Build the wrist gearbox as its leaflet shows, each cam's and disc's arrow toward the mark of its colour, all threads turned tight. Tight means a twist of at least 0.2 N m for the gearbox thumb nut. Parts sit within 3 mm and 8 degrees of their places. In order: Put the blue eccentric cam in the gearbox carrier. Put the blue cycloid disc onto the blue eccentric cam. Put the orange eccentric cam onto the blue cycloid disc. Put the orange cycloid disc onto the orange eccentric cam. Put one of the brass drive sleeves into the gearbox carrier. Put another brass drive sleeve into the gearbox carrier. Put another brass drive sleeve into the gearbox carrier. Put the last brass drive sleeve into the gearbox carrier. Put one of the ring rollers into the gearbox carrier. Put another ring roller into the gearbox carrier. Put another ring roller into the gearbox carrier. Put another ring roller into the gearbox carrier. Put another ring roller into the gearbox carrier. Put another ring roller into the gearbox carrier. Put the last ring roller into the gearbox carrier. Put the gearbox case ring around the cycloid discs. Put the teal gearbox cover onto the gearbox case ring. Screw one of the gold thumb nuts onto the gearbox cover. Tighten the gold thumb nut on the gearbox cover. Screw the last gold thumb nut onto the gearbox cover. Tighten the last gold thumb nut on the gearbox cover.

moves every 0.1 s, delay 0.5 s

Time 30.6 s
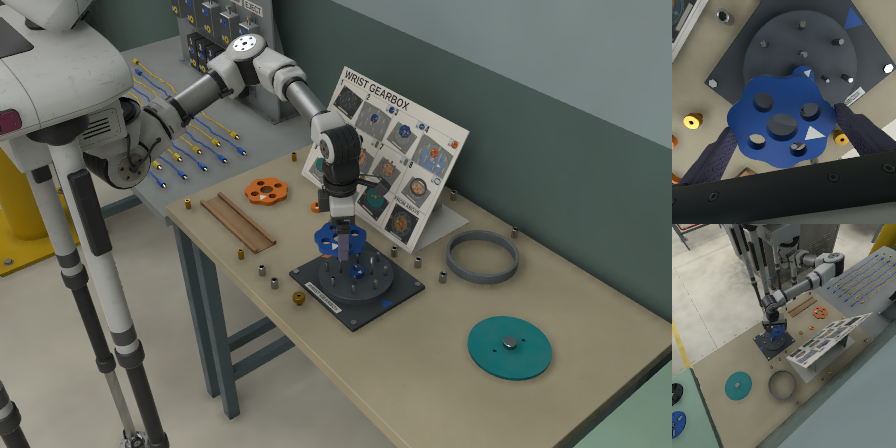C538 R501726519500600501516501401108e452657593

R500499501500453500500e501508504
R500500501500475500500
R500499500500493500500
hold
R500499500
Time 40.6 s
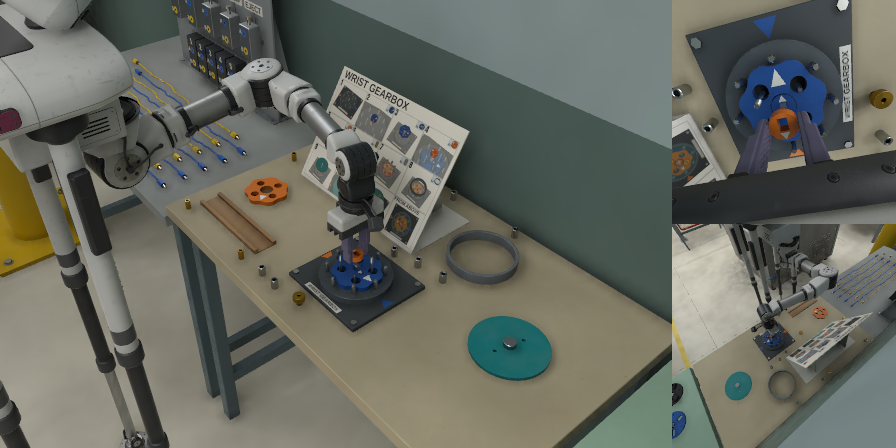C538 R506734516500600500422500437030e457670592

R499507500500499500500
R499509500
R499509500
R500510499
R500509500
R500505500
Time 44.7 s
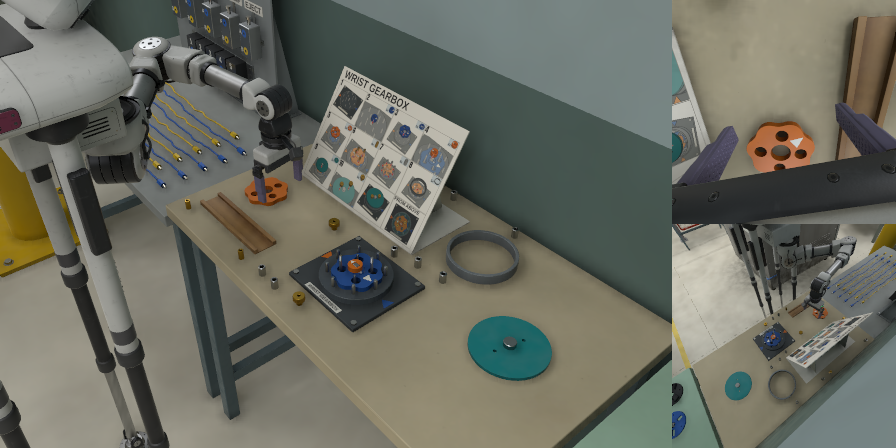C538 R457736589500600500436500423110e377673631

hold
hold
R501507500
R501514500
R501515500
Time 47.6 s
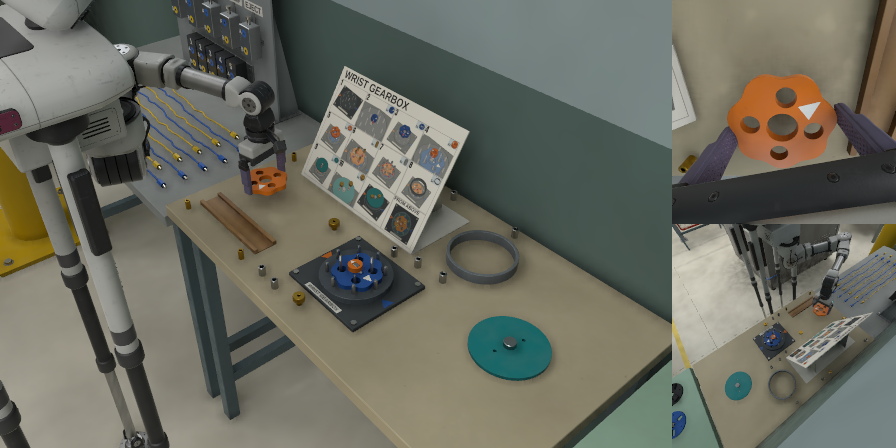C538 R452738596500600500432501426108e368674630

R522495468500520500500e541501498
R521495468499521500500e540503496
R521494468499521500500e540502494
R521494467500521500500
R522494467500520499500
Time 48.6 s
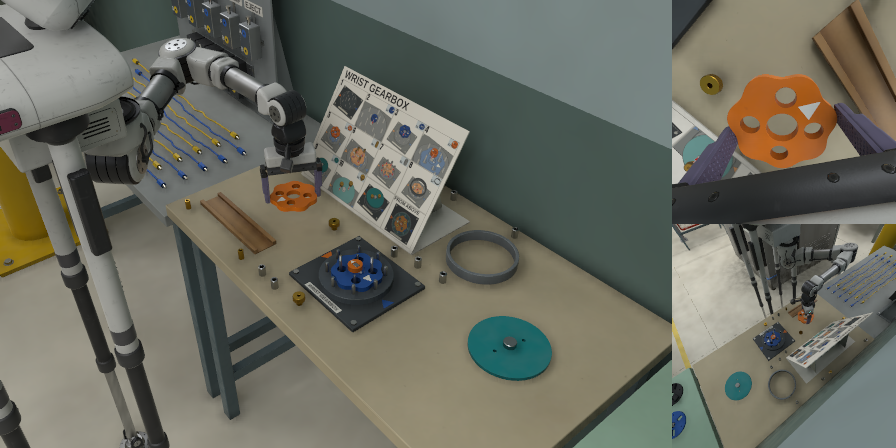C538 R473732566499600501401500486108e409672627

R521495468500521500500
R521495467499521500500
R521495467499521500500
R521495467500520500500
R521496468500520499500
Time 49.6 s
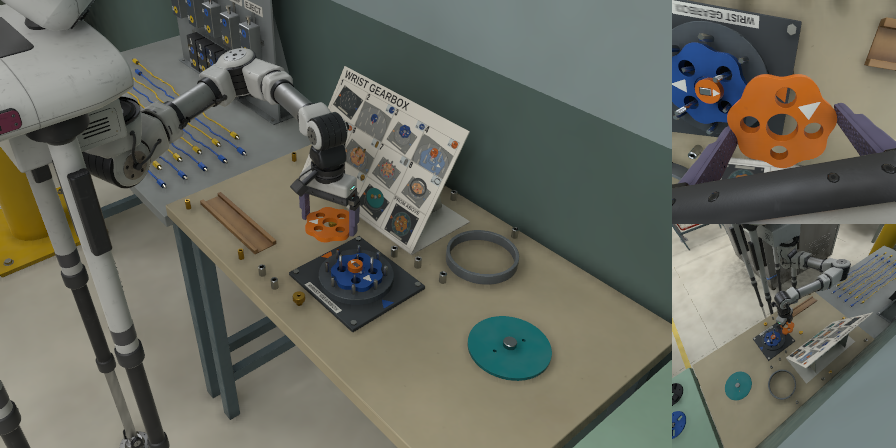C538 R495727531500600501419499558108e445671606

R508504489499539499500
R502500498499541500500
R500499501500524500500
hold
hold
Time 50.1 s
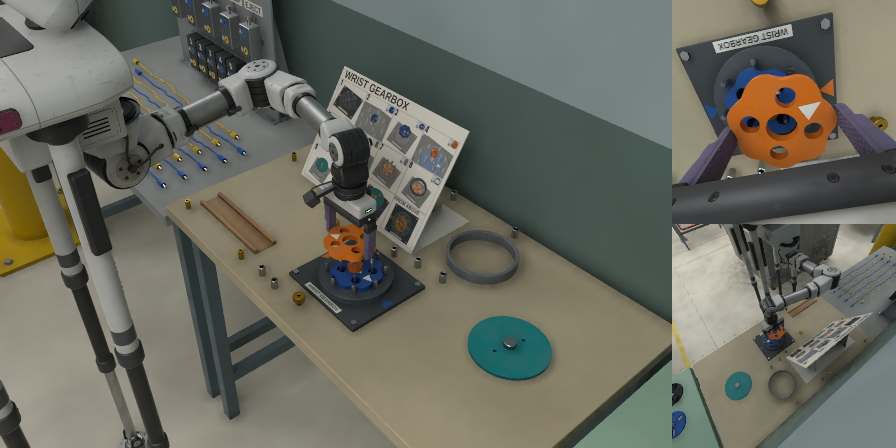C538 R504728517499600501439499579108e457673593

R499510500
R499520500
R500521500
R500513500
R500507499
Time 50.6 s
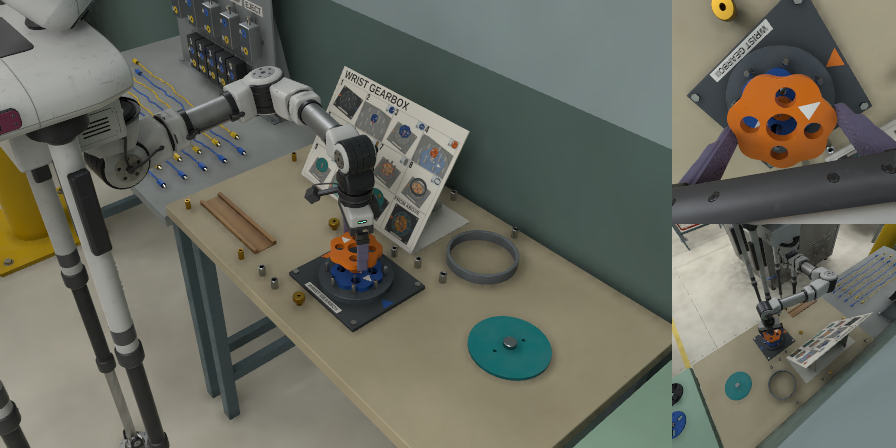C538 R506729516500600500478500598108e457674593

R500506500
R500504500
hold
hold
hold
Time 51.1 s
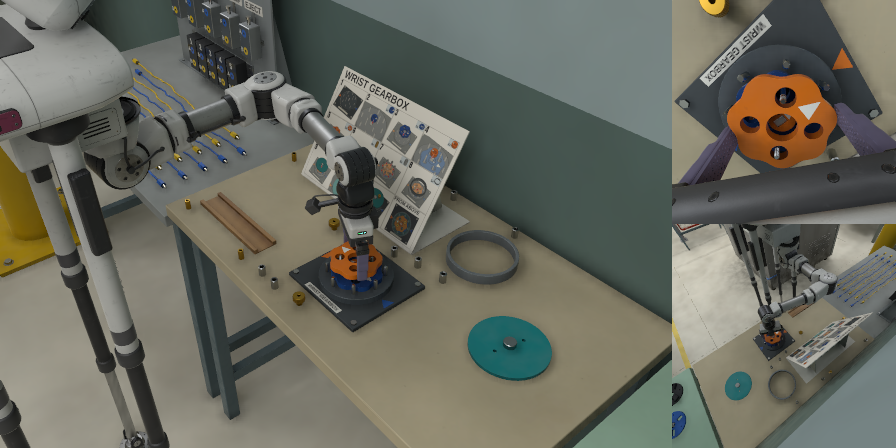C538 R505736516500600500478500597108e457678593

R500497501
R500496502
R499497501
R498499500
R499500498
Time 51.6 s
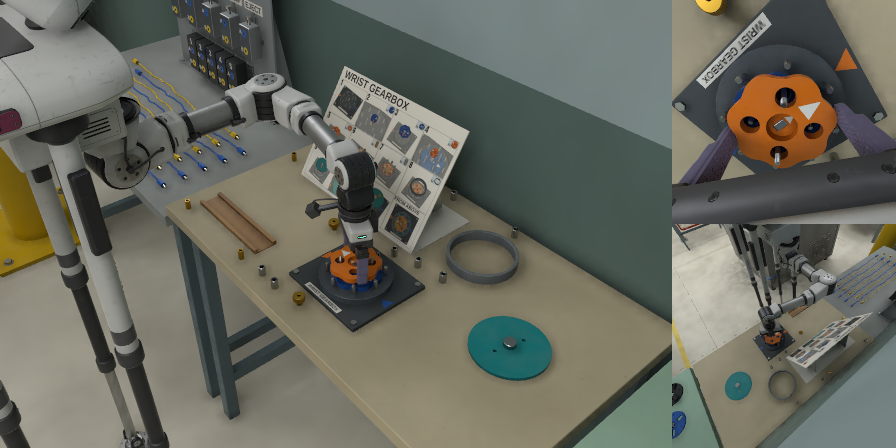C538 R505738516500600500478500597108e458678593

R500500497
R501500498
R502500500
R501504501
R500508501
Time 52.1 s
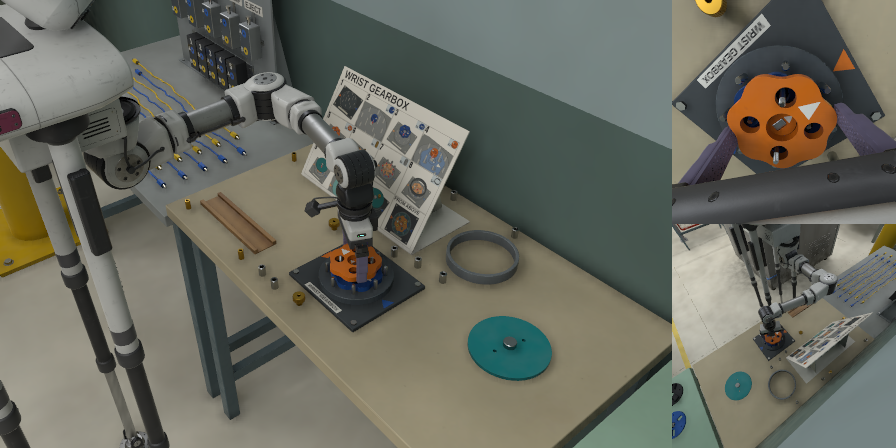C538 R505737516500600500478500597108e457678593

R499508500
hold
hold
hold
R500501500500501500510
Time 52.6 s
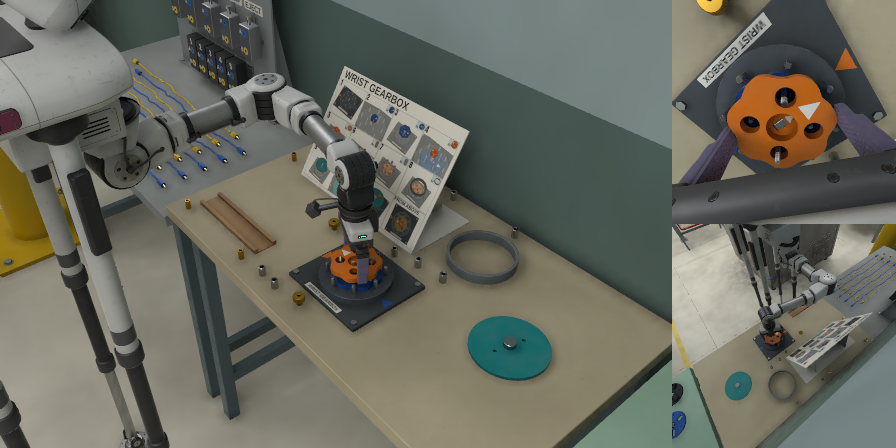C538 R505739516500600501478499597108e458679593

hold
R500497501
R500491500
R500484500
R500479500
R492477503500500501500e497492503
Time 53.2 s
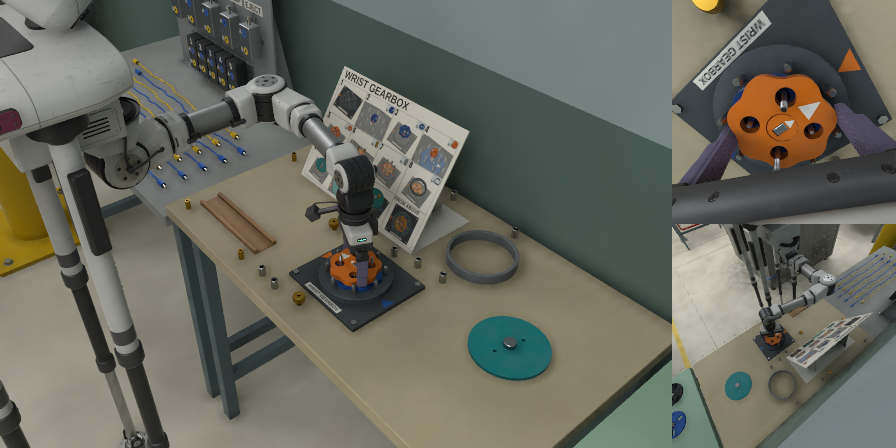C538 R505740516500600500478500598109e457680593

R480476507500501503500
R465482512500501504460
R455492515499501504460
R449502516499502505460
R448506517499502506460
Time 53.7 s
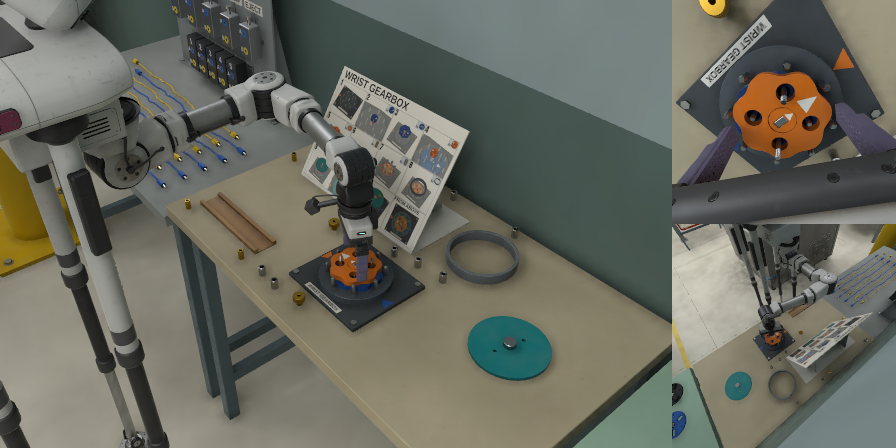C538 R505733516500600500478500598110e457676594

R448508517500502506460
R448508517500501505460
R448509516499502505463
R448509516499502506500
R449510516499502506500
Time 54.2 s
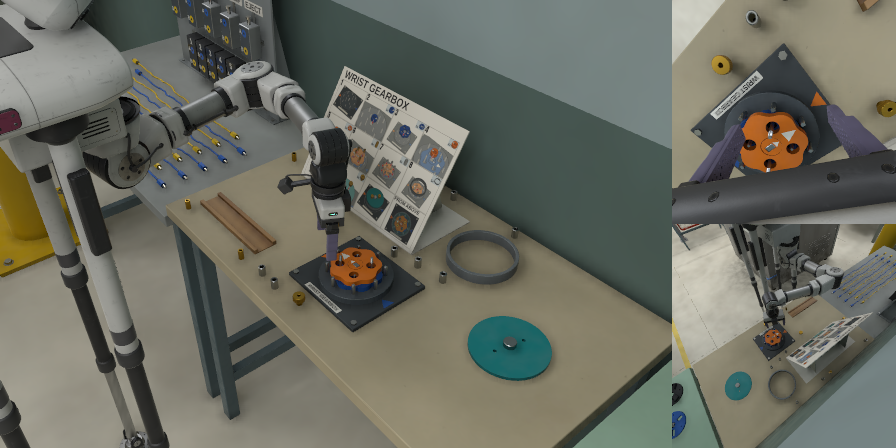C538 R483729523493600499481500598071e447675605

R449510517500501506500
R455512515500501505500
R466514511
R479513506499501502500
hold
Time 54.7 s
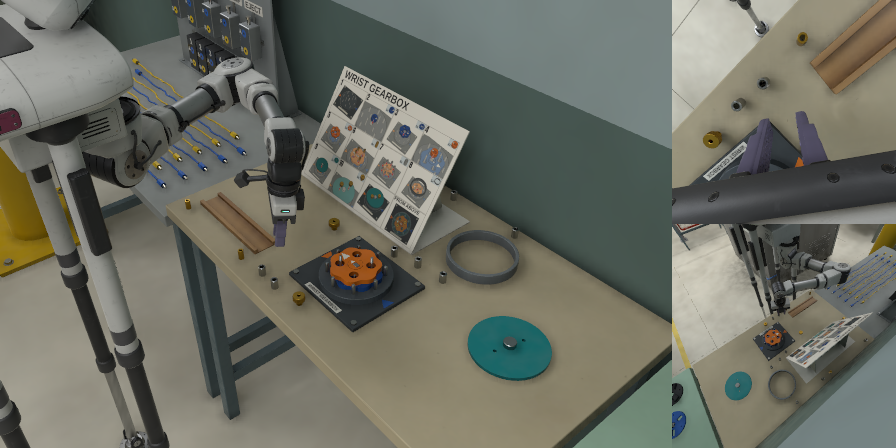C538 R457733531484599498484500599026e433679617

hold
R500500500
hold
R500502500
R500509499
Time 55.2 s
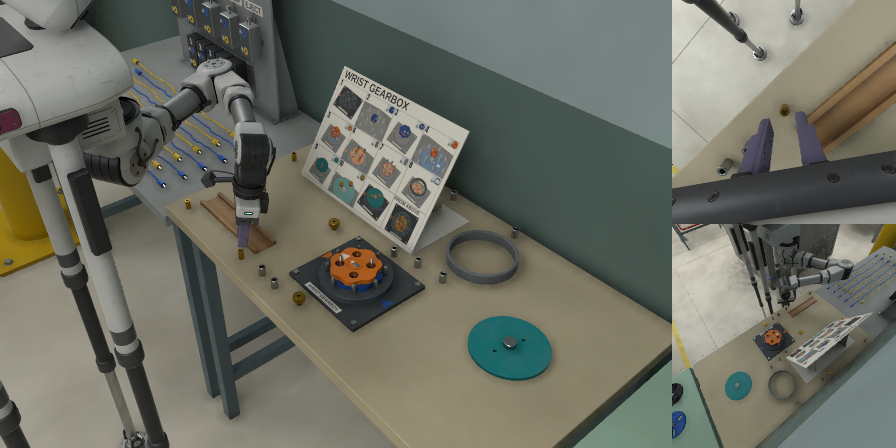C538 R442738536480598497485500599026e423683623

R499517499
R499518499
R500514499
R500507500
R500503500
hold
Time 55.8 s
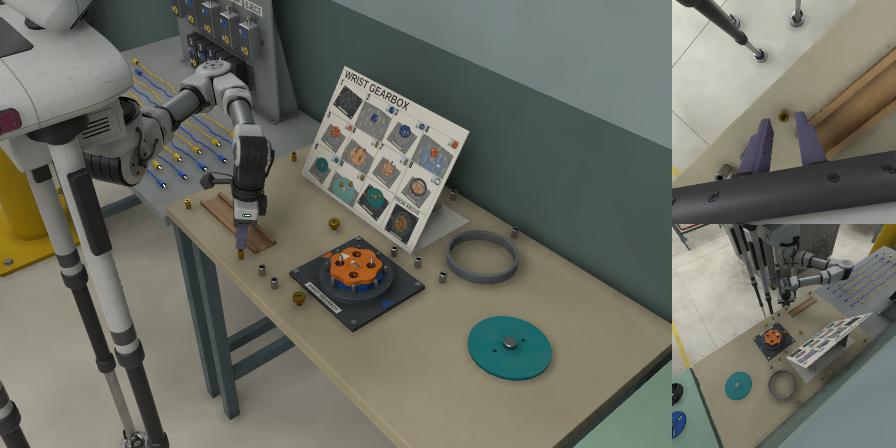C538 R442740536479598497485500599026e423685623

R500500500500500500474
hold
hold
hold
hold
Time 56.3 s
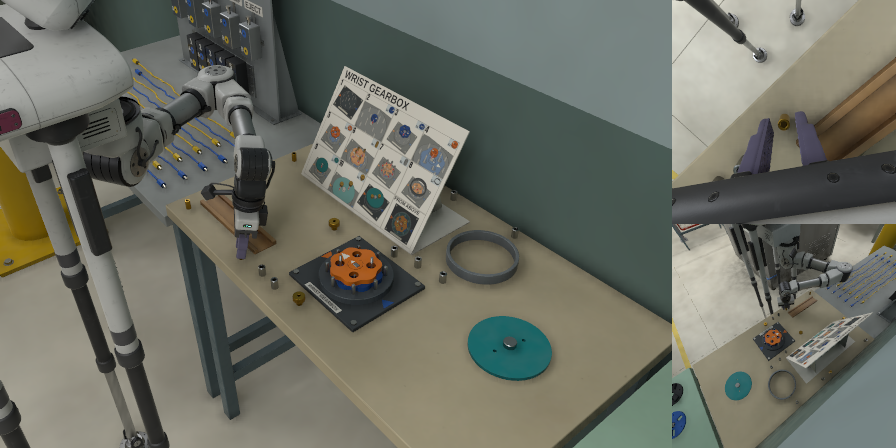C538 R442745535479598497486500599026e423687623

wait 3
R500494500
R500486500
R500477500
R502472499
R516473494
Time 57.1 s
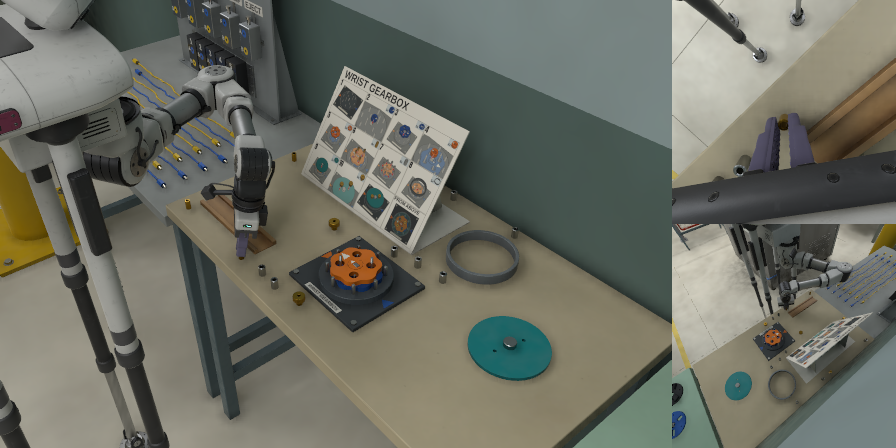C538 R442745535479598497486500599011e423687623

R532477488
R545483483
R550487481
R552489481
R553490481
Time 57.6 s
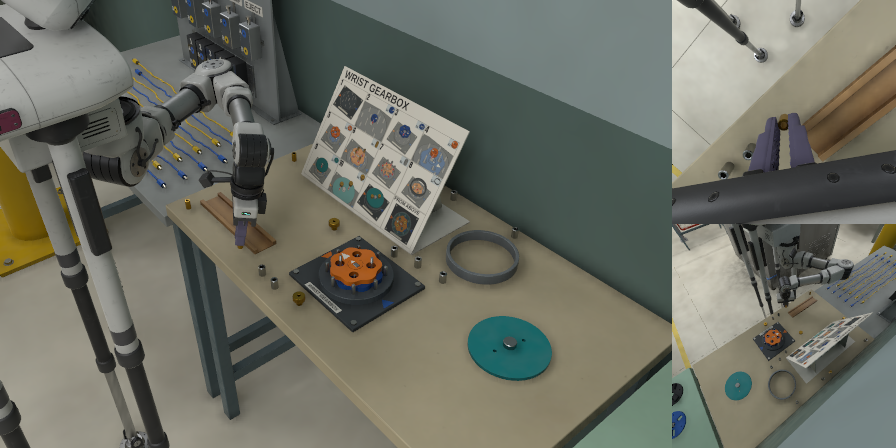C538 R446733534480598497485500599011e425681622

R553490481
R553490481
R553490482
R551492482
R542499485
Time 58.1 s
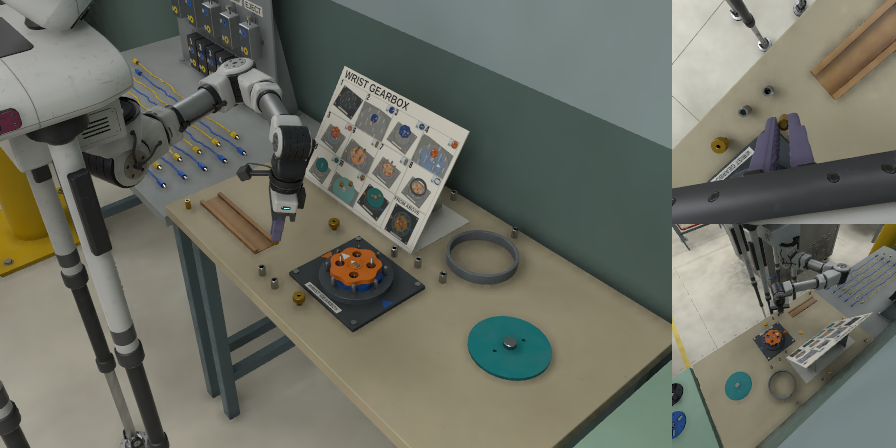C538 R468727526479598497485500599011e443677610

R531505489
R517506495
hold
hold
hold
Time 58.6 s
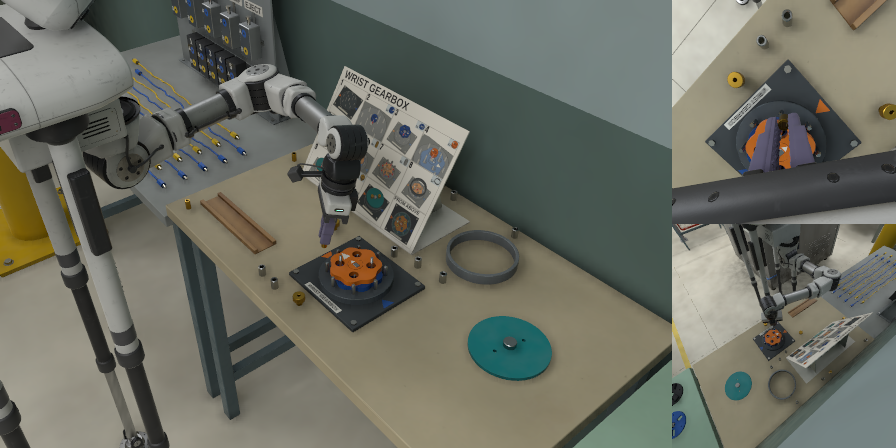C538 R493724517479598498485499599011e456674594

R500503500
R500507500
R500509500
R500511500
R500519500
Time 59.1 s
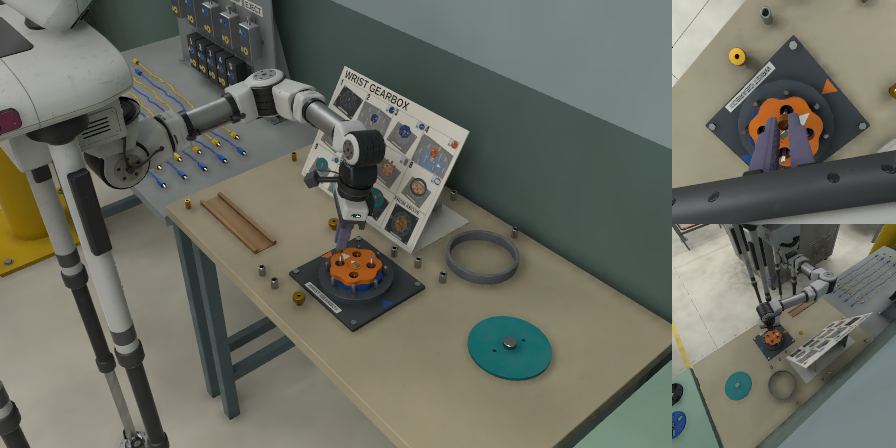C538 R498725516480598498485499599011e458675592

R500527500
R500523500
R500513500
R500504500
hold
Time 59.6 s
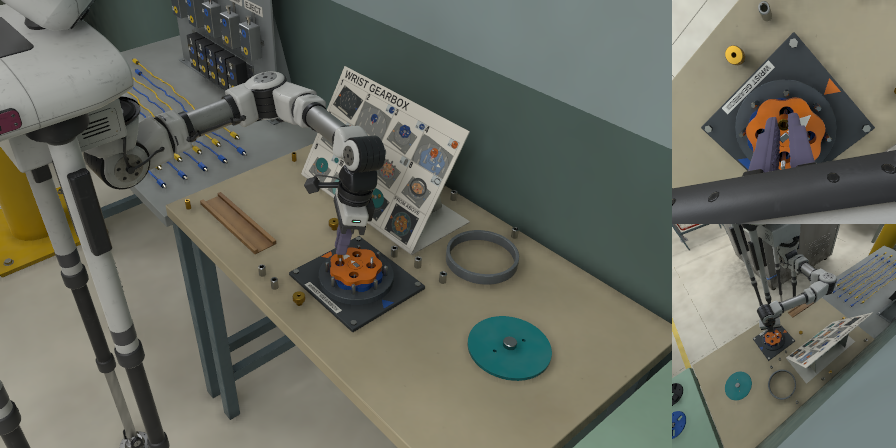C538 R498730516479598498485499599011e458678592

R500500500
hold
hold
R500500500500500500510
R500500500500500500508
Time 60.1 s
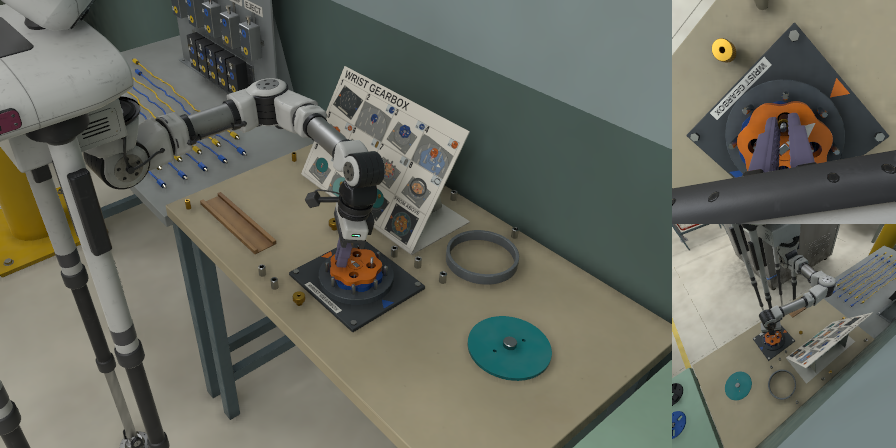C538 R498737516480598498485499599011e458681592

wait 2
R500495500
R500485500
R493478505499498501500
R481475513499495503500
R468482523499493505506
R460492529499491506500
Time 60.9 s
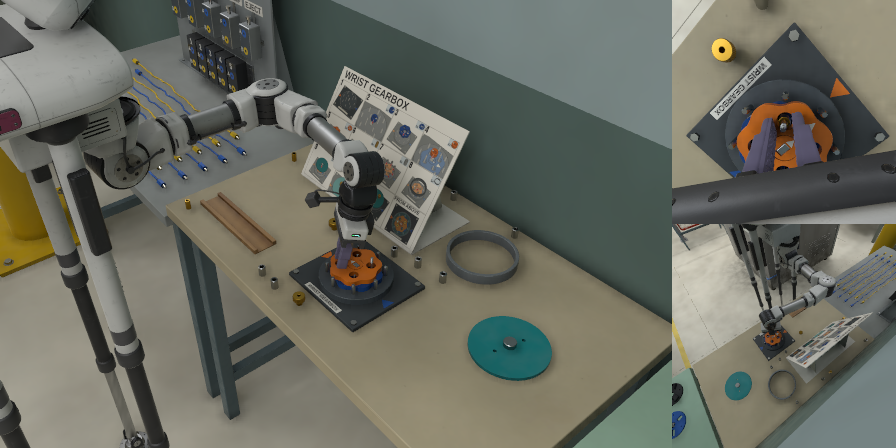C538 R498736516479598498485499599019e458681592

R456501532499491506500
R454504533498491506500
R453504534498491507500
R453504534498490507500
R453505533498490506500
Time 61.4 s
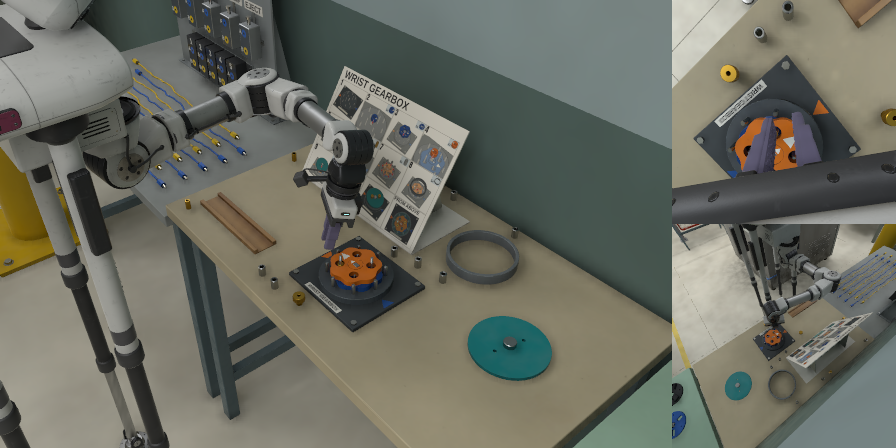C538 R487727523475597494477500597022e450678602

R453505533498491506500
R453505533498491506500
R453504533498491506500
R453504533497491506500e433505519
R453504533497491506500e428490514
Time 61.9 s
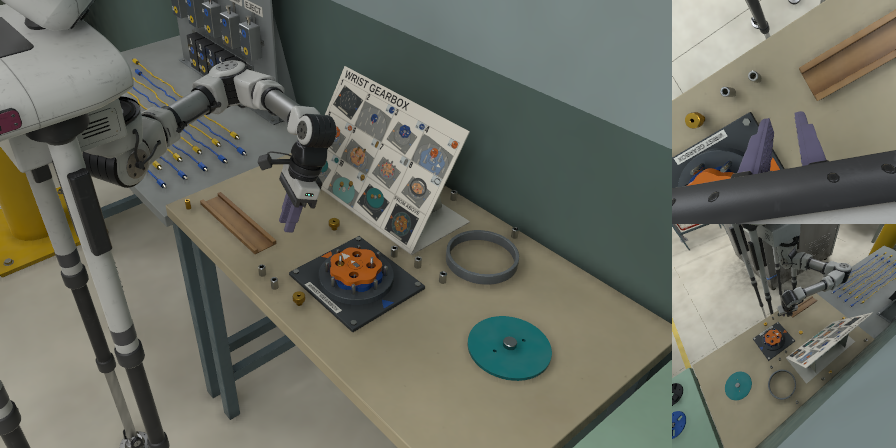C538 R464729540467593486461500592025e428682620

R453504533497491506500e424488509
R453504533497491506500e425497502
R454504533496491506500e424492495
R454504533496491505500e425484487
R454504533497491505500e427475481
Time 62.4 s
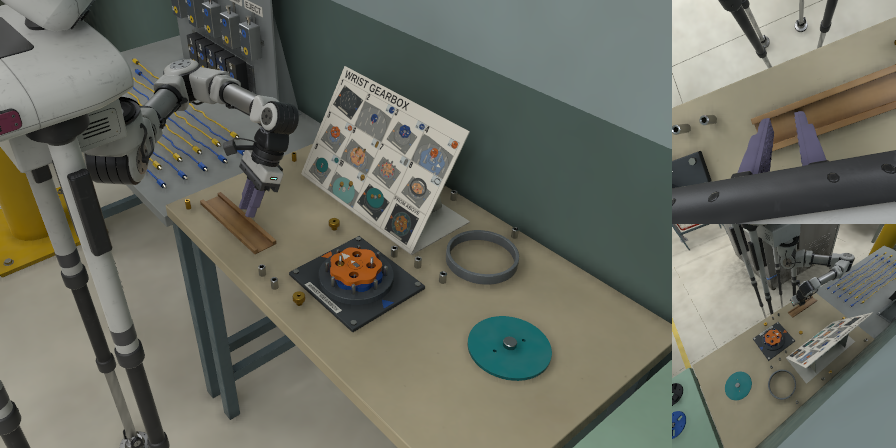C538 R438731558462589475445500584025e395685631

R454504532497491505500e431476476
R459507529497492505500e444481476
R469511522498495503500e462483480
R481511514499498502500e481485488
Re494489495
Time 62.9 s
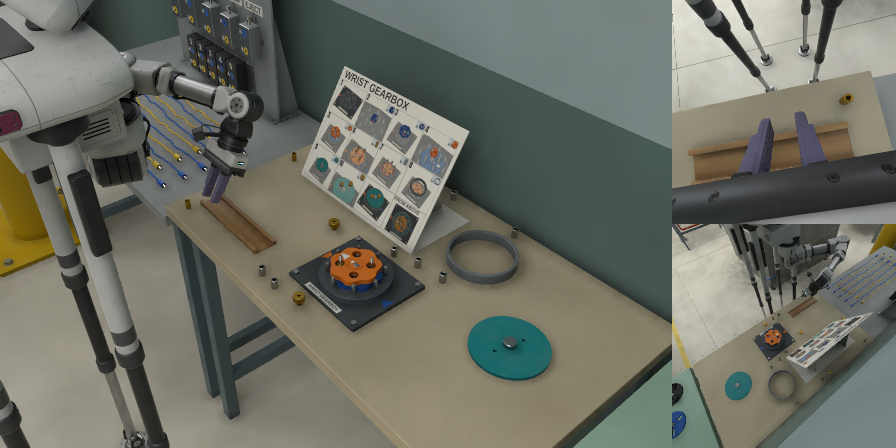C538 R417733573460584464434501575025e356678627

hold
hold
R500500500
R500502501
R500509502
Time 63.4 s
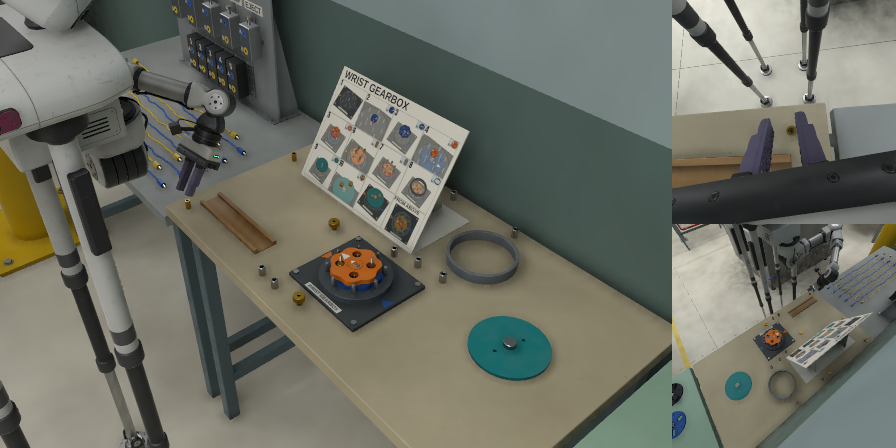C538 R403737582459581457428500569025e339670619

R501517503
R501519502
R500515501
hold
R500502500
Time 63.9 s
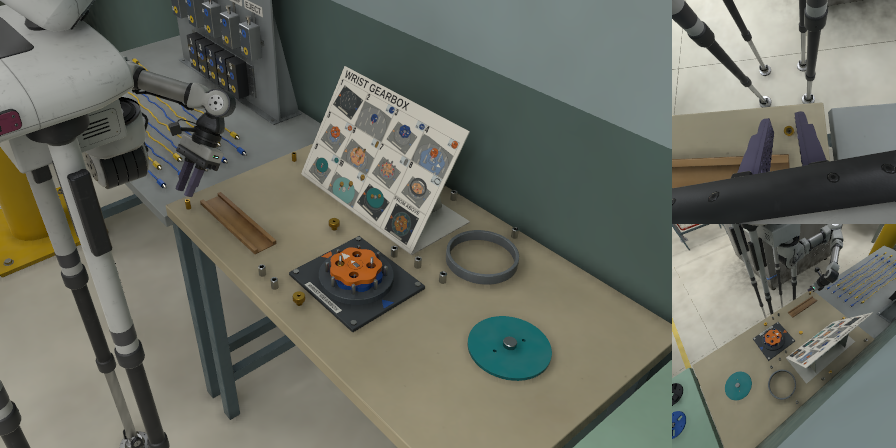C538 R403738583459581458428500570025e339670619

hold
R500500500500500500474
hold
hold
hold
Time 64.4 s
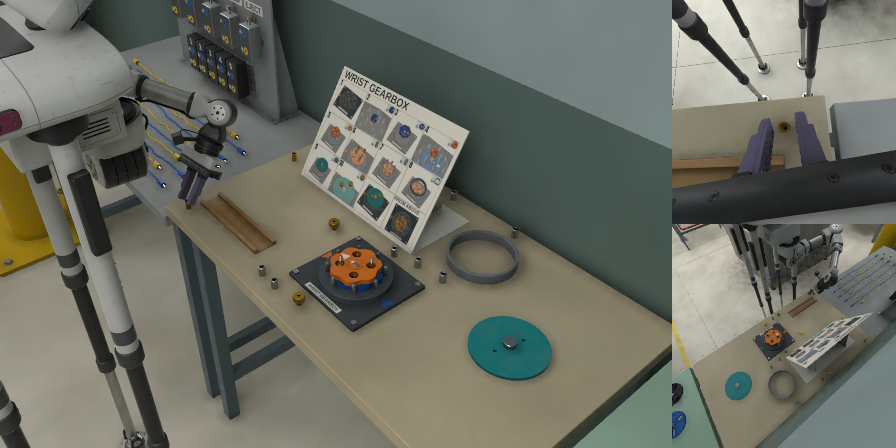C538 R403744583459581458428500570025e340674620

hold
hold
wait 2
R500494500
R500487500
R500477500
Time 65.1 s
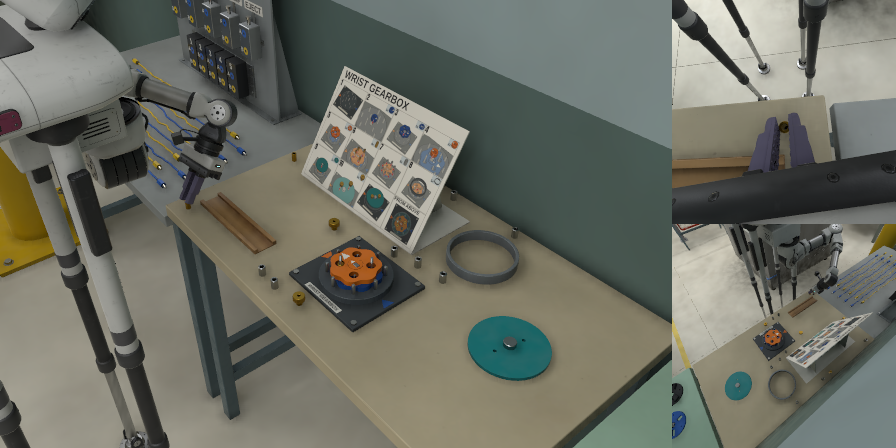C538 R403744583459581458428500570012e340674620

R503472498
R515474490
R530481480
R542488473e550494522
R546493470e559496521
R548495469e562498518
R549496469e565500513
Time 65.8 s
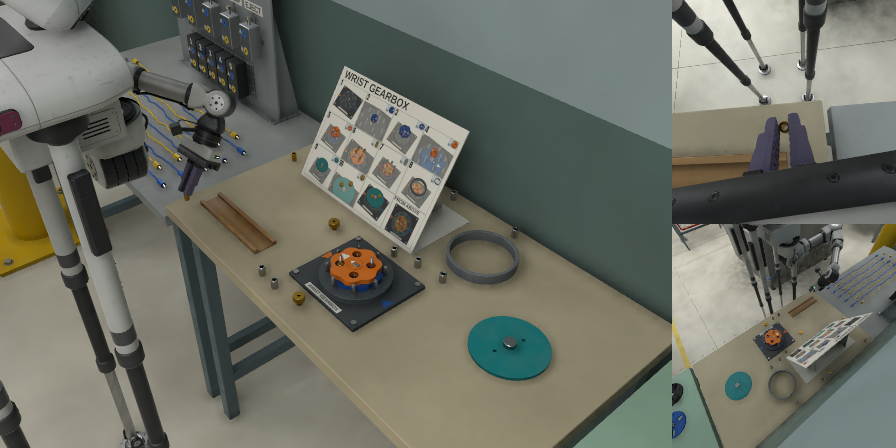C538 R404735583459581458428499569012e341669620

R549495469e564500508
R549495469e564500503
R549495469e562501499
R549496469e560500495
R549496468e560501490
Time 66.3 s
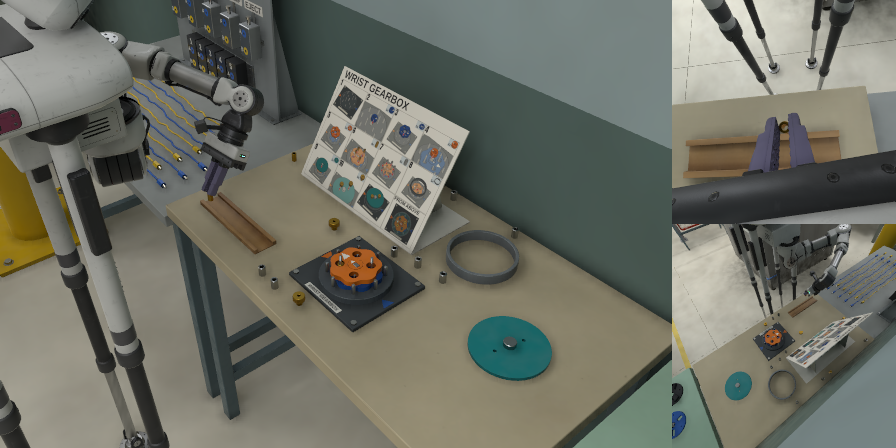C538 R425729569458581458428499570012e371667629

R549495468e557501487
R549495469e555501483
R549496469e552501480
R549496469e550502477
R549496469e549502473
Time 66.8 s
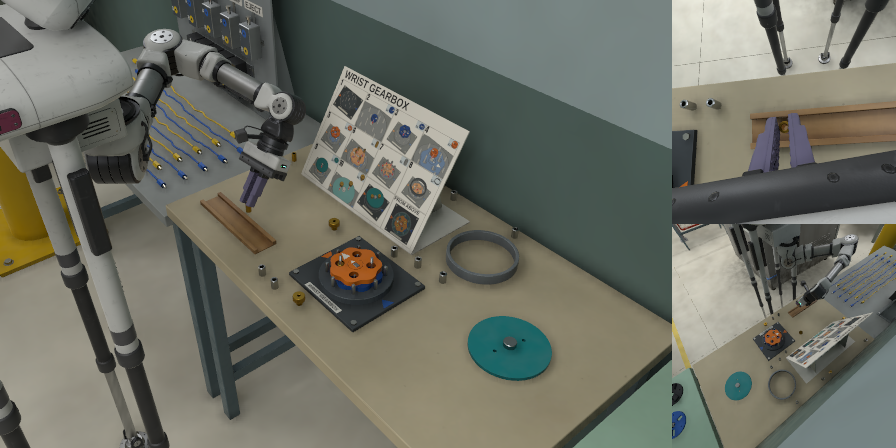C538 R450727553458580458428499570012e403667628

R549495469e546503471
R549495469499499499500e544503468
R549495469e542503465
R549496470e540502462
R549497470500500499500
